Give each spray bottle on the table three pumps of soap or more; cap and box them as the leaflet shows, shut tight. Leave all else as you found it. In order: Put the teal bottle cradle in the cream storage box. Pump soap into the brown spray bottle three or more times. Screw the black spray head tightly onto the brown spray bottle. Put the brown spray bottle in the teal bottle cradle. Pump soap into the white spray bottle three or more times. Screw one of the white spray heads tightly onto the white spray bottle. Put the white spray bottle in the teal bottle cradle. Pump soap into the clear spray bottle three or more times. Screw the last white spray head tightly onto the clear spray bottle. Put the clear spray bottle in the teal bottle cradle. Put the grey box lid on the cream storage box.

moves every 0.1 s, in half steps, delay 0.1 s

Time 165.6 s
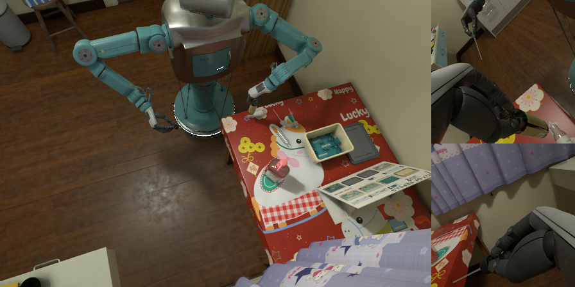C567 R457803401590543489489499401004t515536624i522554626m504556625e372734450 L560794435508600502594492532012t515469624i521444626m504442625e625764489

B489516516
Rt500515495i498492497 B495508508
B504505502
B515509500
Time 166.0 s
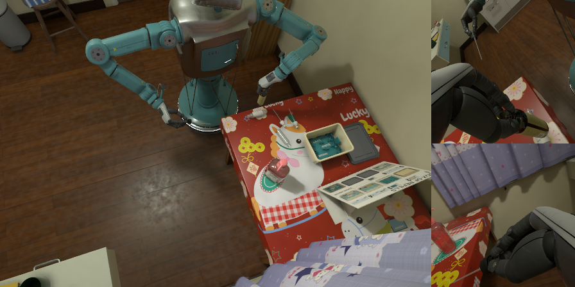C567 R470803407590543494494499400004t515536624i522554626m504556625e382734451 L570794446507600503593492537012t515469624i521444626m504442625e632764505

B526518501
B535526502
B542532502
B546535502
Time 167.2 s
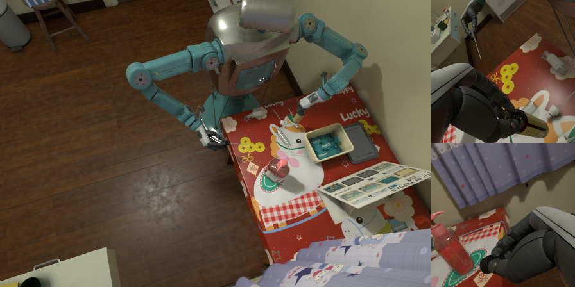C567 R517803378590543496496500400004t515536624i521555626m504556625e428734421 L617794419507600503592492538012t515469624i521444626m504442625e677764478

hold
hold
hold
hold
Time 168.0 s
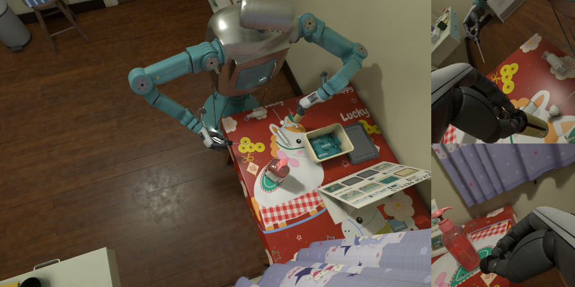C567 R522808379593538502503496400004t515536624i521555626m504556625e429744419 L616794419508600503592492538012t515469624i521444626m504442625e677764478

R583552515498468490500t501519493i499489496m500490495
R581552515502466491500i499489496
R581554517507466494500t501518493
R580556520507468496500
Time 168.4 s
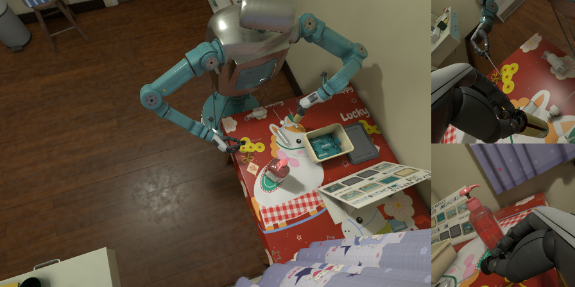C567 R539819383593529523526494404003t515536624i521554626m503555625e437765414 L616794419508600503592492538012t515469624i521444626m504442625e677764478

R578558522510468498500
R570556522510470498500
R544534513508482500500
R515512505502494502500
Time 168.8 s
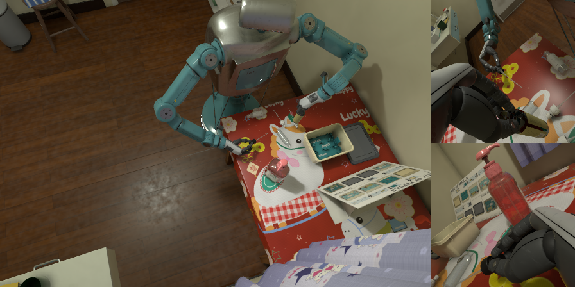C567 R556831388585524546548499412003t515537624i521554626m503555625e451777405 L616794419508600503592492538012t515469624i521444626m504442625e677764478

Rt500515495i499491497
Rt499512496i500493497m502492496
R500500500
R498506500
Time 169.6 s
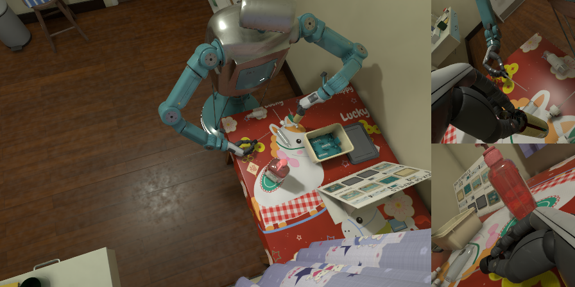C567 R557836389584523549550500413004t515536624i522554626m505556625e455779404 L616794419508600503592492538012t515469624i521444626m504442625e677764478

R496520499i498492497
R498516498t500515495
R500514498m500491495
R500512500
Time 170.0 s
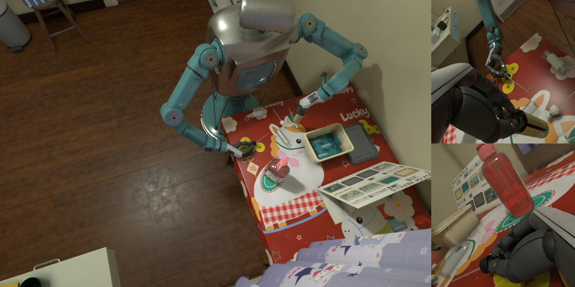C567 R556840388584523549550500413004t515536624i521554626m505556625e457781404 L616794419508600503592492538012t515469624i521444626m504442625e677764478

hold
hold
hold
Rt500508498i500496499m500495498 L456494493494510491500
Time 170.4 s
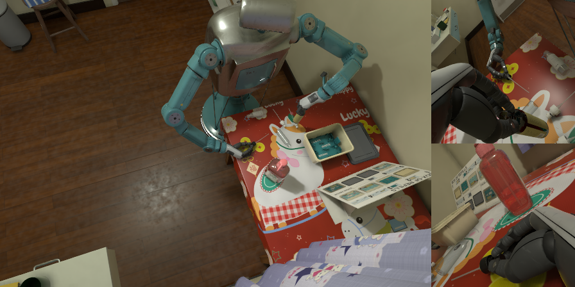C567 R556842388584523549550500413004t515536624i521555626m504556625e458782404 L616794419508600503592492538012t515469624i521444626m504442625e677764478

Rt501500500i500499500m500499500 L411486486488520482500
Rt500499500i500501500m500501500 L389478481486526481500
R498498498t500498500i500502500m500502500 L391476478488526484500
R491494496t500498500i500502500m500503500 L395476478489526486500t502492498m501503499
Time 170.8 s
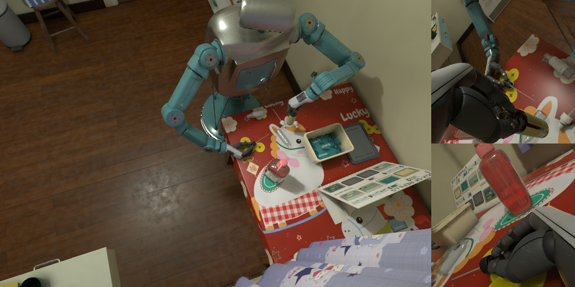C567 R556842388584523549550500413006t516534625i521555626m504557626e458782404 L602792416517598495595485528012t515469624i521444626m504442625e670765463

R481490490t500498500i500503500m500503500 L396474473491526488500
R476478485t500492500i499511499m500509499 L399474469492526493500
R476464485500500498500t500487499i500515499m500513499 L407476469493526497500
R484446491499500496500t500483500i500518500m500516500 L443486482496516499500
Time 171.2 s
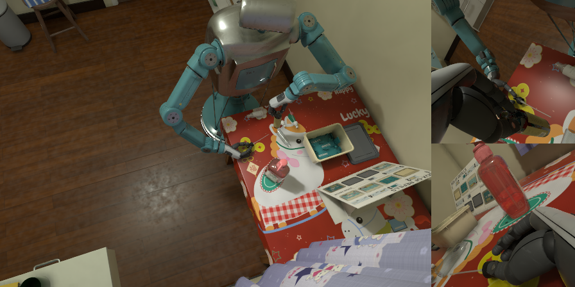C567 R552839387584523549550500413014t515531625i521559626m504561626e455779403 L581787410524596485597478511012t516469624i521444626m505442625e653762441

R494428501498502492500t500488500i500513500m500513500 L478494492
R510416518499504484500e473474508
R525412531498506474500i500503500
R530410536497506468500
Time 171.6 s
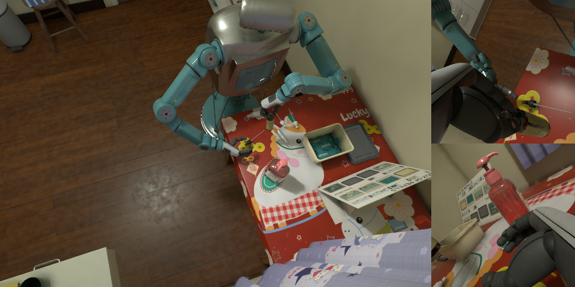C567 R551825387586518547548497413046t515516624i521577625m504577625e449772404 L573785407523596482597477504012t516469624i521444626m505442625e647760435

R533412538497508466500
R535412538497508466500
R537418539497506468500
R546444535498504480500
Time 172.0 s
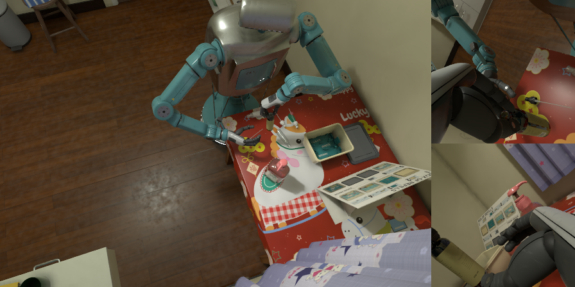C567 R558805394591498542541484410048t515515624i521578626m504578625e447775408 L573785407523596482597477504012t516469624i521444626m505442625e647760436

R551474530500502492500
R536492517
R513498505
hold
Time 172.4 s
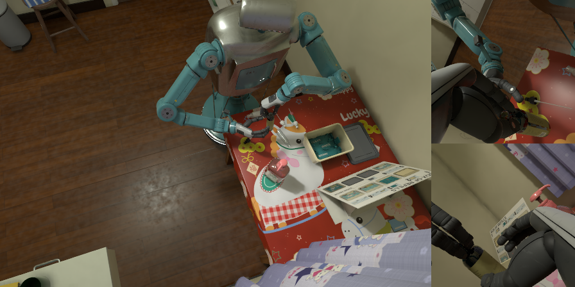C567 R567797400591490541538480410048t515515624i521578626m504578625e451781410 L573785407523596482597477504012t516469624i521444626m505442625e647760436

hold
hold
hold
hold
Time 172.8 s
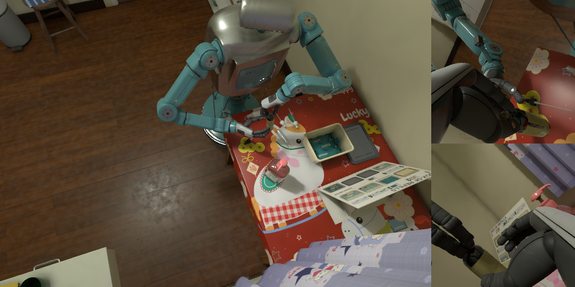C567 R567797400591490541538480410048t515515624i521578626m504578625e451781410 L573785407523596482597477504012t516469624i521444626m505442625e647760436

hold
hold
hold
hold
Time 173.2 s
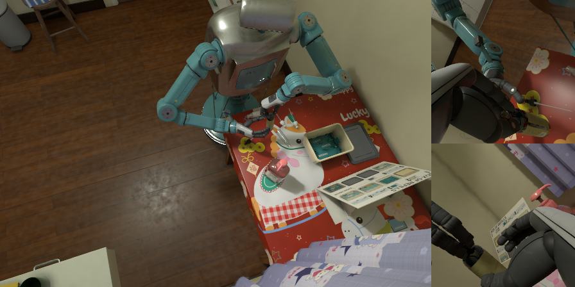C567 R567797400591490541538480410048t515515624i521578626m504578625e451781410 L573785407523596482597477504012t516469624i521444626m505442625e647760436

hold
hold
hold
hold
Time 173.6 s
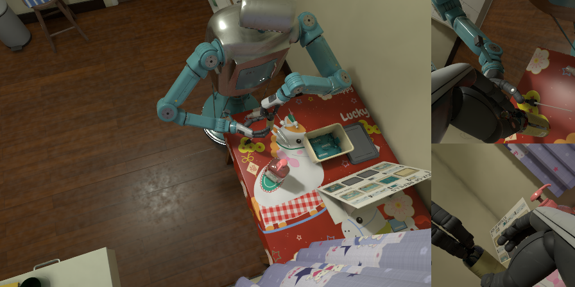C567 R567797400591490541538480410048t515515624i521578626m504578625e451781410 L573785407523596482597477504012t516469624i521444626m505442625e647760436

hold
hold
R512500508502500500500
R521498514504500499500
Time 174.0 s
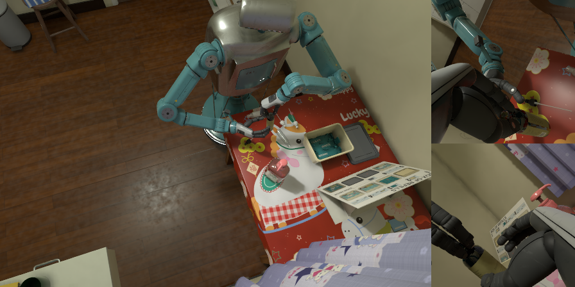C567 R567797400591490541538480410048t515515624i521578626m504578625e451781410 L573785407523596482597477504012t516469624i521444626m505442625e647760436

R526498515503498497500
R523498511e516514497
R521498510502500500500e514512497
R516498509
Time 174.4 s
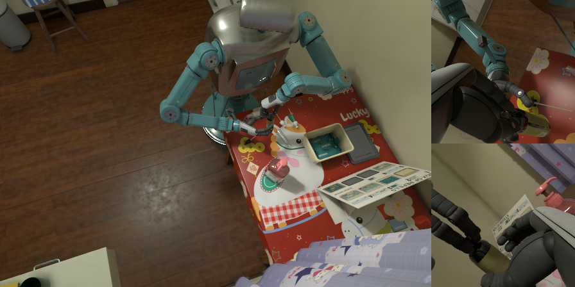C567 R572797403590488541539481410048t515515624i521578626m504578625e454785410 L573785407523596482597477504012t516469624i521444626m505442625e647760436

R510498506
hold
hold
hold
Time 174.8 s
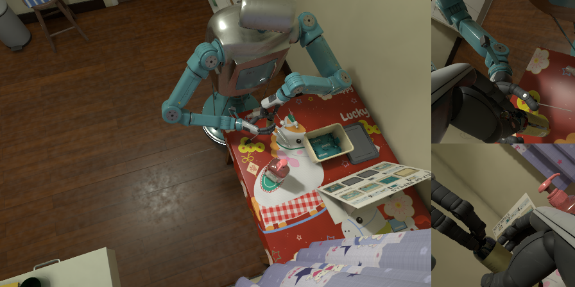C567 R574797404591488541538482409048t515515624i521578626m504578625e456786410 L573785407523596482597477504012t516469624i521444626m505442625e647760436

R498500498t500506500i500494500m500495500
R495500497
Rt500506500
Rt500505500i500494500m500496500
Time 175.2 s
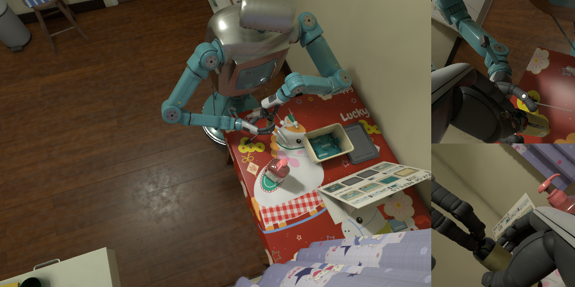C567 R574797404591488541538482409041t515519624i521574626m504575625e455786410 L573785407523596482597477504012t516469624i521444626m505442625e647760436

Rt500504500i500494500m500496500
Rt500504500i500494500m500496500
Rt500499500i500499500m500496501
Rm500495500
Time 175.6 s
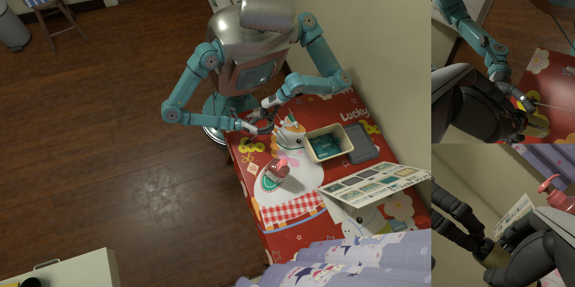C567 R574797404591488541538482409033t515522625i521569626m504571625e455786410 L573785407523596482597477504012t516469624i521444626m505442625e647760436

Rt500506499i500495499m500499500
Rt500515497i500490498m500499499
Rt501522495i500486496m501497498
Rt501522495i500485496m501495498 Lt500496499i500503499m500501499
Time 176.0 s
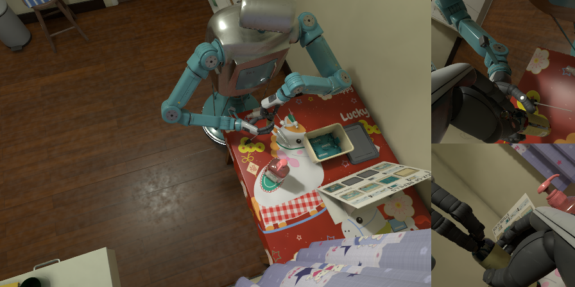C567 R574797404591488541538482409031t515522625i521568626m504569626e455786410 L573785407523596482597477504012t516469624i521444626m505442625e647760436

Rm500493498 Lt499500500i500501500m500501500
Lt500501500i500499500m500499500
Lt500502500i500498500m500498500
Rt502521494i499485496 Lt500502500i500498500m500497500
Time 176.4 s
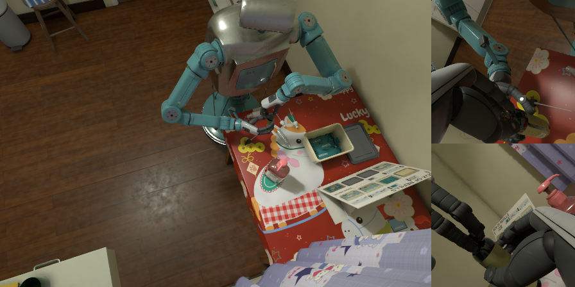C567 R574797404591488541538482409030t515524625i522568626m504569625e455786410 L573785407523596482597477504014t515471625i521443626m505442625e647760436

Lt500503500i500497500m500497500
Lt500508500i500488499m500491500
Lt500512500i500484499m500487500
Lt500508500
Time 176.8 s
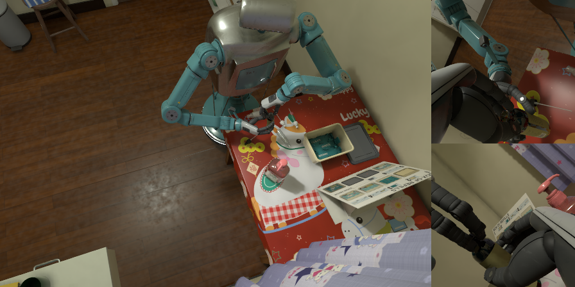C567 R574797404591488541538482409030t515524625i522568626m504569625e455786410 L573785407523596482597477504021t515474625i521438626m505437625e647760436

Lt500503500m500493500
hold
hold
hold
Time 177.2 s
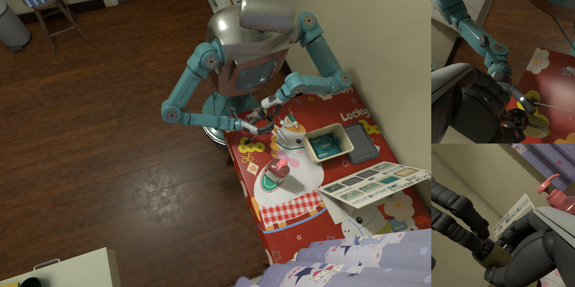C567 R574797404591488541538482409030t515524625i522568626m504569625e455786410 L573785407523596482597477504041t515481625i521425625m505426625e647760436

hold
L498490502
Rt503521494 L497470505
L499454494501500504500
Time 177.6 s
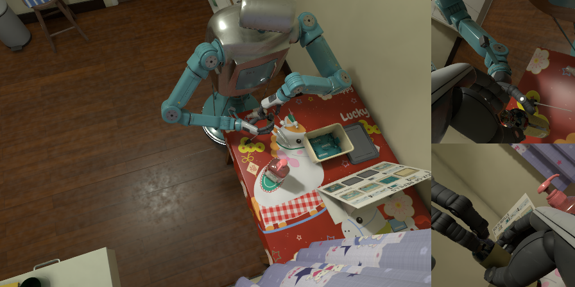C567 R574797404591488541538482409030t515524625i522568626m504569625e455786410 L573784407523596482597477504041t515481625i521425625m505426625e647760435

L506450472498500511500
R493498479492502502500 L519460445498498519500
R482494445478504503500 L530476420500494527500
R472484416466506503500 L537490404500492531500
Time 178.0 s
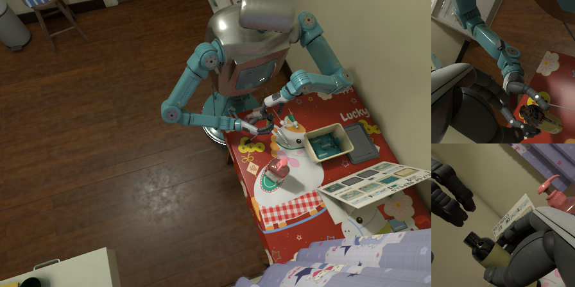C567 R573797402591489540538480410030t516524625i522568626m504569625e455785409 L574775402516597481599485505041t515481625i521425625m505426625e647756435

R467472405464508504500 L537494398501490533500
R466462407466510505500 L537498398501490533500
R468454409469512509500 L538504400503488532500
R472450408474514512500 L536512400504484530500
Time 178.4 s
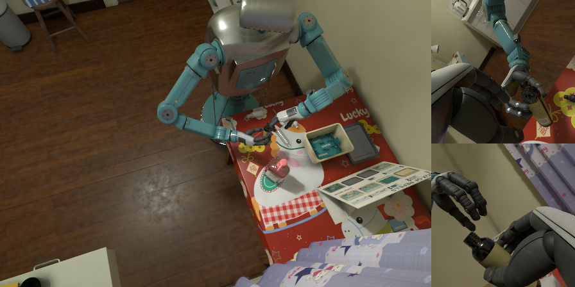C567 R567792384593502536534459415030t516524625i522568626m504569625e452776404 L581773381494598483599508511041t515481625i521425625m505426625e648760436

R476448407479514515500 L534522403508482529500
R483462403483514518500 L533536407510480527500
R493482399491516522500 L532548409509478525500
R503510401499516525500 L524544431508482517500
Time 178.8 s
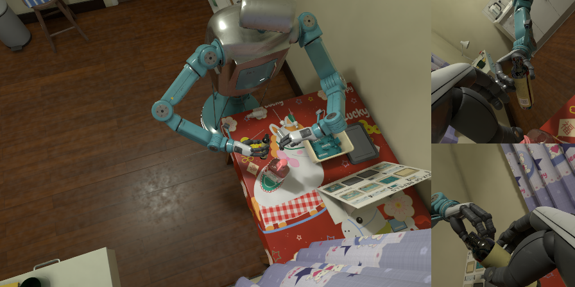C567 R562783364595517526531449420030t516524625i522568626m504569625e449767400 L588777361474596487593528524041t515481625i521425625m505426625e642762433

R513538409504512526500 L511524467
R519560418507510523500
R524574429510508520500
R525584437510508520500
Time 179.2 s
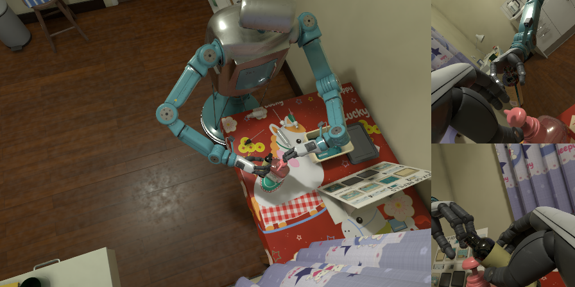C567 R564790344592533518532456416030t516524625i522568626m504569625e456764393 L591783352468594488588534532041t515481625i521425625m505426625e637761430

R526586441510506520500
R519568457509504514500
R509534478
hold
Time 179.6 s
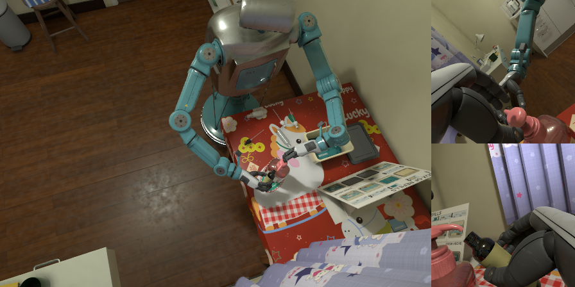C567 R569807332588543518534467412030t516524625i522568626m504569625e469765386 L591783352468594488588534532041t515481625i521425625m505426625e637761430

hold
hold
R500500502500500502500
hold
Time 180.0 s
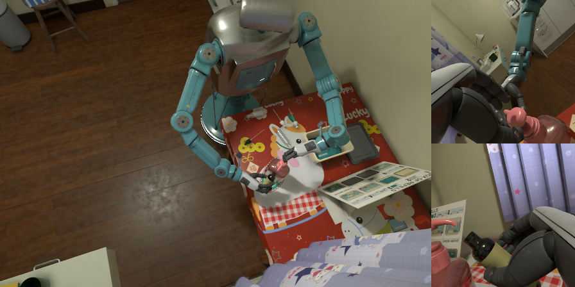C567 R569808331588544518534468412030t516524625i522568626m504569625e470766386 L591783352468594488588534532041t515481625i521425625m505426625e637761430

hold
hold
hold
hold
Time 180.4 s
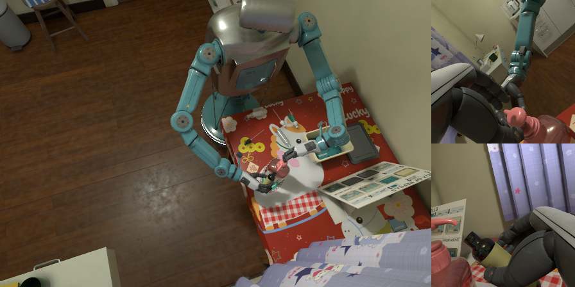C567 R569808331588545518534468412030t516524625i522568626m504569625e470765386 L591783352468594488588534532041t515481625i521425625m505426625e637761430

Rt503521494i498484495m501494497
hold
hold
hold
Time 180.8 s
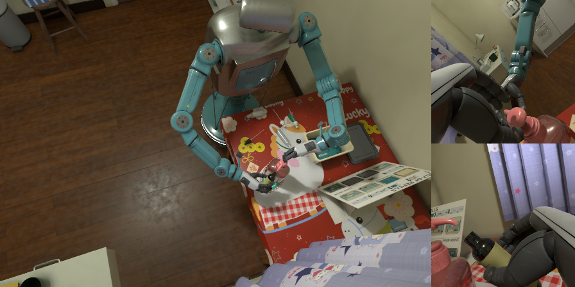C567 R569808331588545518534468412029t516524625i521568626m504568624e470765386 L591783352468594488588534532041t515481625i521425625m505426625e637761430

hold
hold
hold
hold
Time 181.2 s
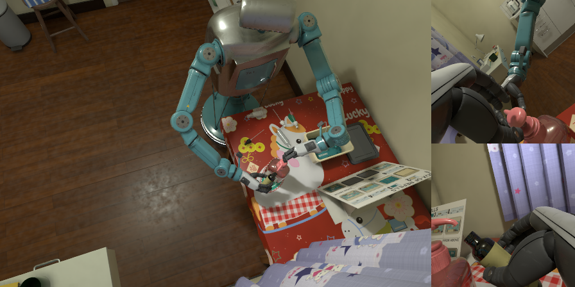C567 R569808331588545518534468412029t517524625i520568626m504568624e470765386 L591783352468594488588534532041t515481625i521425625m505426625e637761430

hold
Rt501521494i500485496m500495499
hold
hold
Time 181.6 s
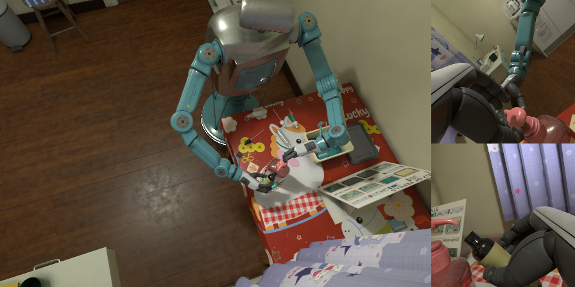C567 R569808331588545518534468412029t517524625i520568626m504568624e470765386 L591783352468594488588534532041t515481625i521425625m505426625e637761430

hold
hold
hold
hold
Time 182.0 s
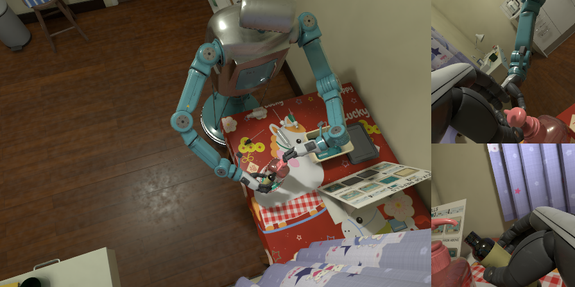C567 R569808331588545518534468412030t516524625i521568626m504569625e470765386 L591783352468594488588534532041t515481625i521425625m505426625e637761430

hold
hold
hold
hold
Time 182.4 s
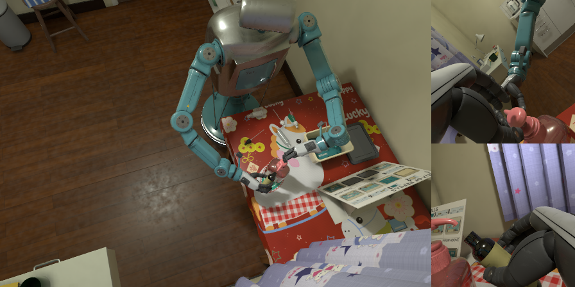C567 R569808331588545518534468412030t516524625i521568626m504569625e470765386 L591783352468594488588534532041t515481625i521425625m505426625e637761430

hold
hold
Rt500521494
hold
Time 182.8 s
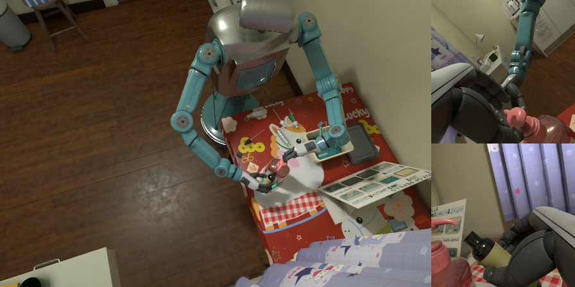C567 R569808331588545518534468412030t516524625i521568626m504569625e470765386 L591783352468594488588534532041t515481625i521425625m505426625e637761430

hold
hold
hold
hold
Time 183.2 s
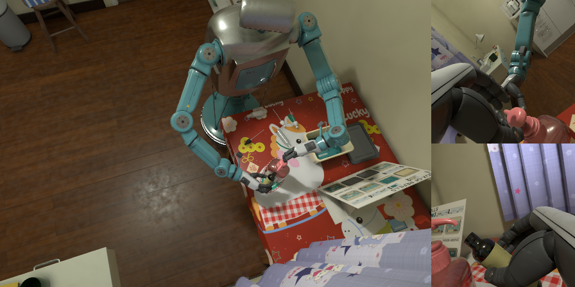C567 R569808331588545518534468412030t515524625i521568626m504569625e470765386 L591783352468594488588534532041t515481625i521425625m505426625e637761430

hold
hold
hold
hold
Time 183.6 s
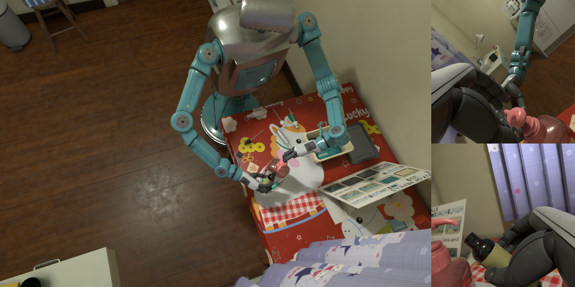C567 R569808331588545518534468412030t515524625i521568626m504569625e470765386 L591783352468594488588534532041t515481625i521425625m505426625e637761430

hold
hold
hold
hold
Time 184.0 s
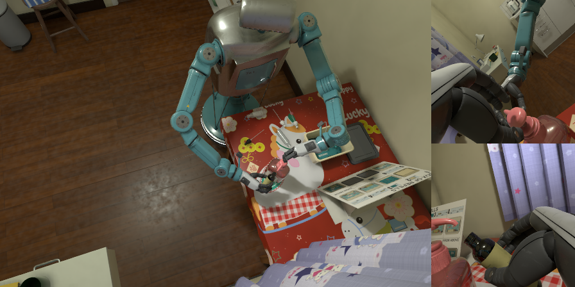C567 R569808331588545518534468412030t515524625i521568626m504569625e470765386 L591783352468594488588534532041t515481625i521425625m505426625e637761430

hold
hold
hold
Rt503521494
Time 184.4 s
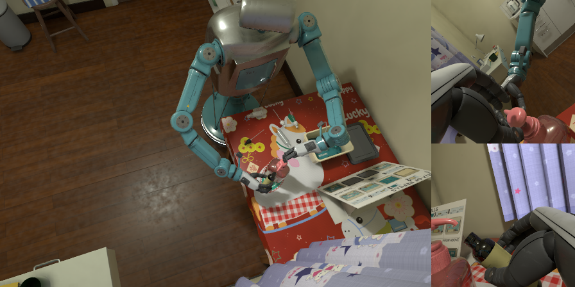C567 R569808331588545518534468412030t515524625i521568626m504569625e470765386 L591783352468594488588534532041t515481625i521425625m505426625e637761430

hold
hold
hold
hold
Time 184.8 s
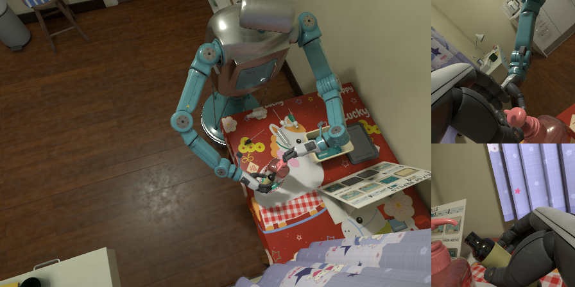C567 R569808331588545518534468412030t516524625i521568626m504569625e470765386 L591783352468594488588534532041t515481625i521425625m505426625e637761430

hold
hold
hold
hold
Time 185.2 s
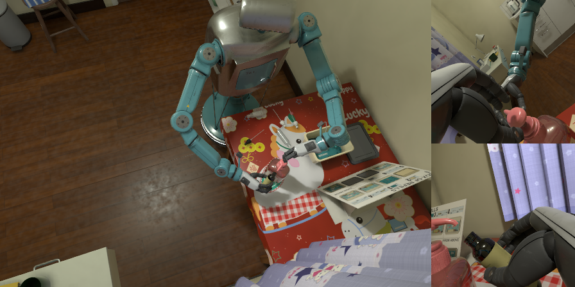C567 R569808331588545518534468412030t516524625i521568626m504569625e470765386 L591783352468594488588534532041t515481625i521425625m505426625e637761430

hold
hold
hold
hold
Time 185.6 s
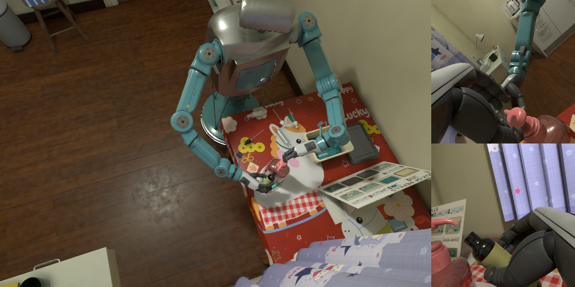C567 R569808331588545518534468412030t516524625i521568626m504569625e470765386 L591783352468594488588534532041t515481625i521425625m505426625e637761430

hold
hold
hold
hold
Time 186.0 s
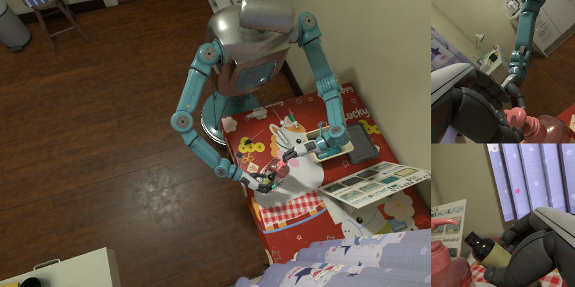C567 R569808331588545518534468412030t516524625i521568626m504569625e470765386 L591783352468594488588534532041t515481625i521425625m505426625e637761430

hold
hold
hold
hold
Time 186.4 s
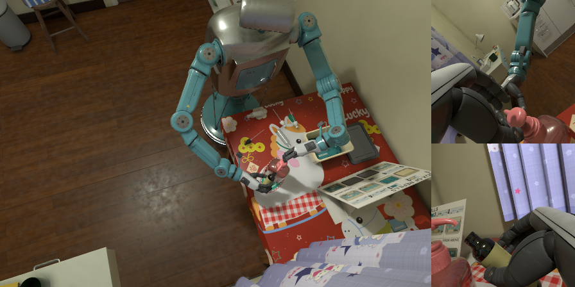C567 R569808331588545518534468412030t516524625i521568626m504569625e470765386 L591783352468594488588534532041t515481625i521425625m505426625e637761430

hold
hold
hold
hold
